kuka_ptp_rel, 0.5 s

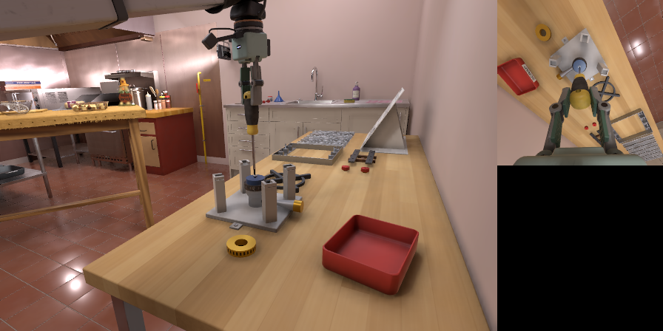R joints 16 103 186 181 0 -103 18, 825 -224 282, 0 0 -100, 56 83 0, 32. Torso joints 638. Base. Camera 239 -508 311, 85 44 -28, 44 -90 -4

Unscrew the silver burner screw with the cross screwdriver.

PTP_REL {A1 0.09, A2 0.02, A3 0.8, A4 1.0, A5 -0.05, A6 -0.01, A7 61.88}
GRIP(0.3)
